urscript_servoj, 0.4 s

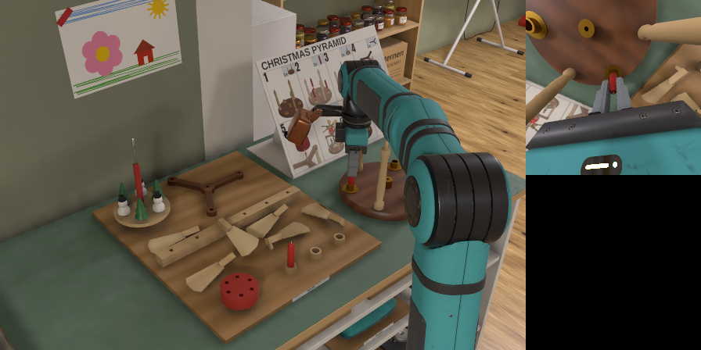R joints 54 5 97 0 77 -80, 440 -521 78, 0 0 -100, -44 90 0, 12. Camera -6 620 848, 43 -72 -55, -86 -52 0
servoj([0.9420, 0.0873, 1.7013, 0.0013, 1.3522, -1.4000])
rq_move(227)

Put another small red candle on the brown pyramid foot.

servoj([0.9437, 0.0858, 1.7058, 0.0029, 1.3481, -1.3936])
rq_move(185)
